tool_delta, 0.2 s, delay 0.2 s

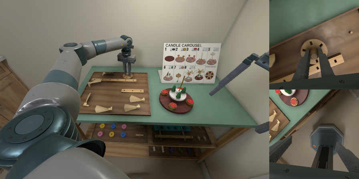R 291 255 192, -25 96 8, 60 22 -77, 128. L -59 519 743, 0 100 1, 95 0 -30, 23. Base. Head 40 43. Camera 565, 0 68 73, 100 0 0

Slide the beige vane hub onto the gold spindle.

R500500500 L496512449500500501477 B500500500
